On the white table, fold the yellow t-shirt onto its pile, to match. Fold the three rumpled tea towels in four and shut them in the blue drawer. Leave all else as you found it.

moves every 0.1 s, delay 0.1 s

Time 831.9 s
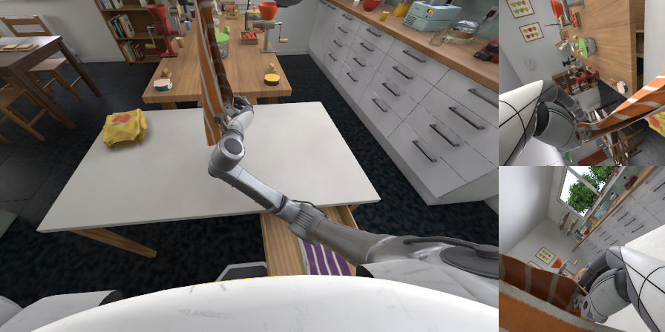C553 R482585383451500587587500549000t518547630i524562633m506564634r489564632e544635292 L472519382407537504493492401000t518452633i526441635m506445634r489448632e459470292

Rt500509496r500498500 Lt501483492
Rt500509497i499492498m500498500r500498500 Lt501483492
Rt500510496m500498500 Lt501483492
Rt500510496i499492498r500498500 Lt501483492
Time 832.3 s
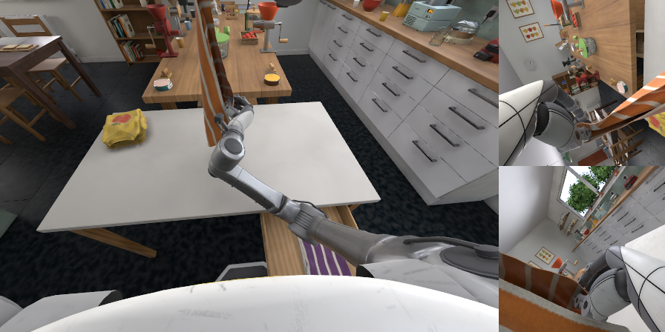C553 R482585383451500587587500549000t518548630i524561633m506560633r489561632e544635292 L472519382407537504493492401000t518452633i526441635m506445634r489448632e459470292

Rt500511496i499491498m500498500r500498500 Lt501483492
Rt500511496i499491497m500498500 Lt501483492
Rt500512496m500498500r500498500 Lt501483493
Rt500513495i498490496m500497499r500498500 Lt501483493
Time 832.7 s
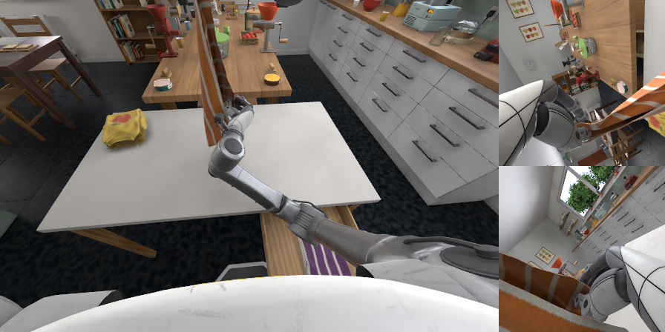C553 R482585383451500587587500549000t518548631i525560634m506559633r489559632e544635292 L472519382407537504493492401000t518452633i526441635m506445634r489448632e459470292

Rt500513495 Lt501483492
Rt500513495i498489496 Lt501483492
Rt501513494m500497499r500499500 Lt501483492
Rt501513494m500496499 Lt501483492
Rt501513494r500499500 Lt501483492
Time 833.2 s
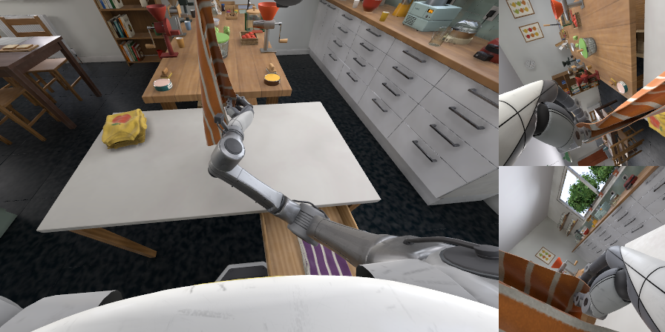C553 R482585383451500587587500549000t519549631i525560635m506558634r489556632e544635292 L472519382407537504493492401000t518452633i526441635m506445634r489448632e459470292

Rt501513495 Lt501483492
Rt501513495i498488496r500499500 Lt501483493
Rt501513494 Lt501483493
Rt501514494m500495498r500499500 Lt501483492
Rt501514494i497488495r500499500 Lt501483492
Rt501514494 Lt501483492
Rt501514494 Lt501483492
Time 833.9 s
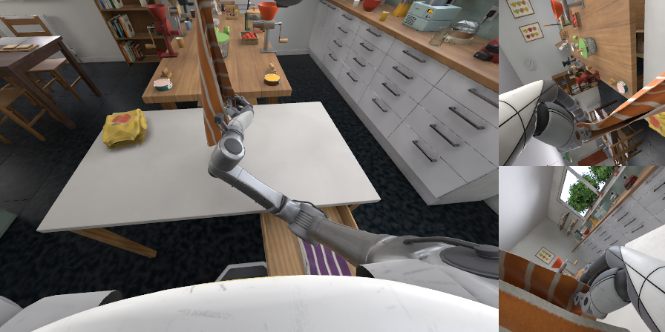C553 R482585383451500587587500549000t518549632i525560635m507558634r489555632e544635292 L472519382407537504493492401000t518452633i526441635m506445634r489448632e459470292

Rt501515493i497487495 Lt501483492
Rt501515493 Lt501483493
Rt501515493 Lt501483493
Rt501514494 Lt501483492
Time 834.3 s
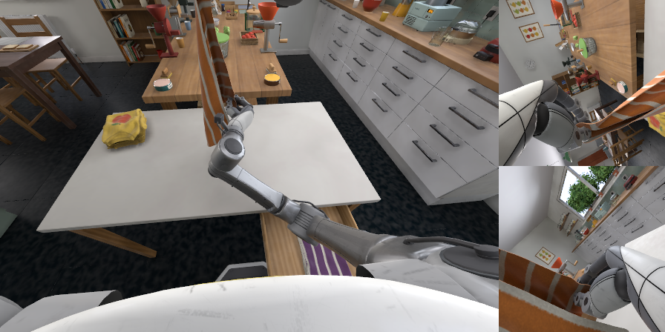C553 R482585383451500587587500549000t519549632i524560635m507558634r489555632e544635292 L472519382407537504493492401000t518452633i526441635m506445634r489448632e459470292

Rt501514494 Lt501483492
Rt501514494 Lt501483492
Rt501515494r500499500 Lt501483492
Rt501515494 Lt501483492
Rt501515494 Lt501483492
Rt501515493m499495498 Lt501483493
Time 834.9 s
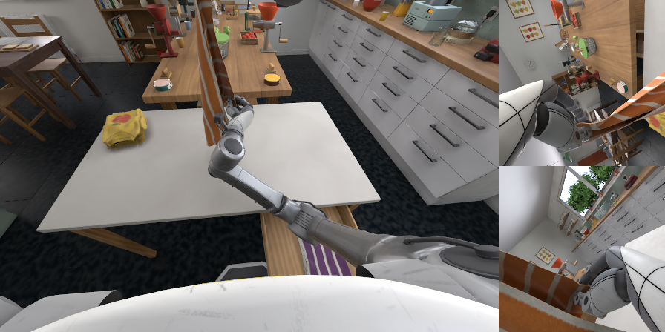C553 R482585383451500587587500549000t519550632i524560636m506558634r489554632e544635292 L472519382407537504493492401000t518452633i526441635m506445634r489448632e459470292

Rt501515493 Lt501483493
Rt501515493 Lt501483492
Rt501515494 Lt501483492
Rt501515494 Lt501483492
Rt501515494 Lt501483492
Rt501515493i498486495 Lt501483492
Rt501515493m500494498 Lt501483493
Rt501515493i498485494r500499500 Lt501483493
Rt501516493 Lt501483492
Rt501516493m500494497 Lt501483492
Rt501516493 Lt501483492
Rt501516493 Lt501483492
Rt501516492 Lt501483492
Rt501516492 Lt501483492
R502498499500499499500t501516492 L499499499500501499500t501483493
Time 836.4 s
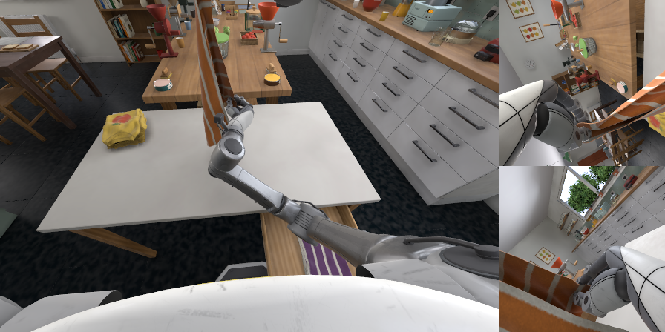C553 R482585383451500587587500549000t518549632i525560636m506557635r489553632e544635292 L472519382407537504493492401000t518453633i526441635m506445634r489448632e459470292

R508495498498496498500t501516493 L497499499500501497500t501483493
R515493497497493497500t501516493 L496500500500502494500t501483492
R521490496496490497500t501516493e531499506 L494500501499503491500t501483492
R524489496495488496500t501516493e541494512 L493501502499504490500t501483492
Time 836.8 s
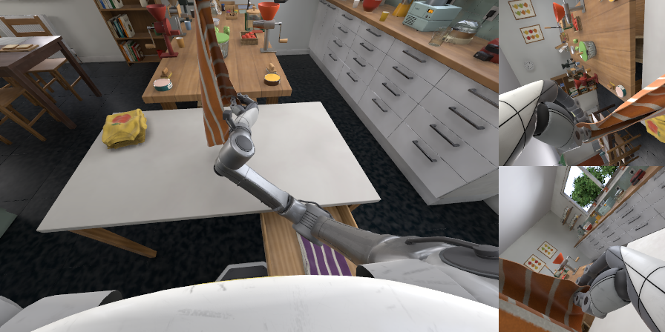C553 R488583382443506582582499557000t518549632i525559636m506557635r489553632e552635292 L471519383411545506489492401000t518452633i526441635m506445634r489448632e454469291

R525487496495487495500t501516493e541492512 L492501502500504489500t501483492
R524487496495487495500t501516493e538491510 L493501502500504489500t501483492
R522486495495487495500t501516493e536489510 L494501502500504489500t501483492
R521486494494488494500t501516493e535485512 L495502502499504489500t501483492
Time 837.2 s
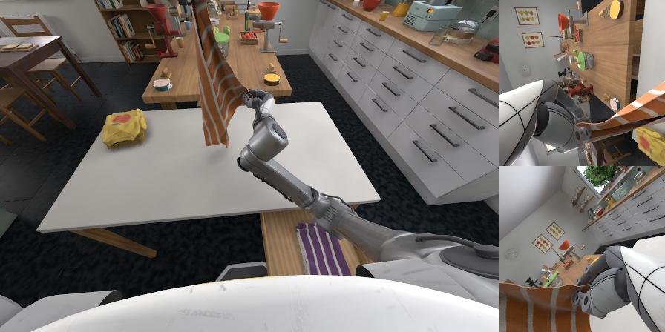C553 R496579381430515570571499571000t519549632i525559636m506557635r489553632e565633296 L468521384418557510483493402000t518453633i526441635m506445634r489448632e447467291

R519485494494490493500t501516493e534481515 L496502503499505489500t501483493
R518484494494491491500t501516493e531478518 L497502503498506490500t501483493
R517484494494492490500t501516493e529475520 L497503502498506490500t501483493
R517483494494492489500t501516493 L496503502498506490500t501483492
